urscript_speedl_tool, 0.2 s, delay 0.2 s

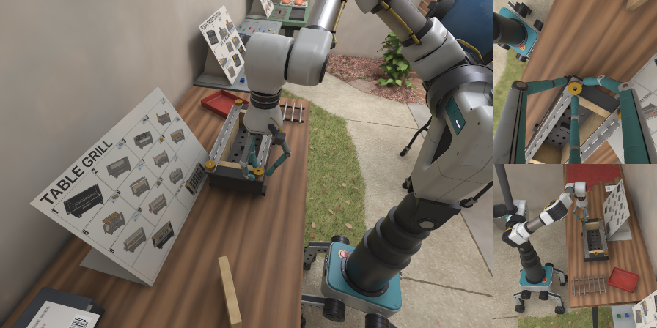R 45 463 446, 0 100 0, -98 0 18, 37, tips 0 -25 199, 21 12 199, -22 12 199. Base. Camera 1462, 2 70 71, 100 -3 0

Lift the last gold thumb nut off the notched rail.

speedl(in_tool([0.000, 0.000, 0.000, 0.00, 0.00, 0.00]), a=5)
rq_move(204)
set_thumb([0.000, 0.009, 0.000])
set_index([-0.006, -0.003, -0.001])
set_middle([0.010, -0.005, 0.000])
set_base([0.000, 0.000, 0.00])
